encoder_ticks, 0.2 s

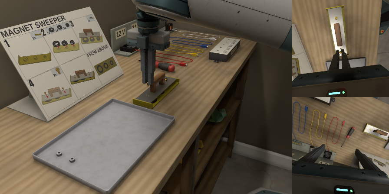R joints 116 35 -101 72 -72 100 -143, 694 -289 254, 0 0 -100, 0 100 0, 128. L joints 109 22 -109 98 105 -77 -30, 604 74 80, 0 0 -100, -98 18 0, 10. Torso joints 626. Camera 338 875 473, 28 -83 -48, -95 -32 0
3362,2448,903,2868,1233,3189,417,128,3284,2303,807,3163,3248,1177,1712,10,626

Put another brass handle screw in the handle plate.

3362,2448,903,2868,1233,3189,417,128,3281,2304,805,3166,3244,1180,1713,0,626
